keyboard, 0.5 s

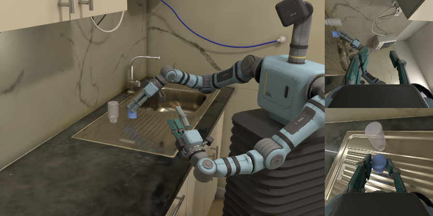R -124 581 1532, -71 70 -13, 8 26 96, 39. L 63 466 1135, -37 -45 81, 19 -89 -41, 58. Camera 657, 1 36 93, 100 -2 0

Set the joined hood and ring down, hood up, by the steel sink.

R> a3 r2 w106 i12 e16 l1 x17
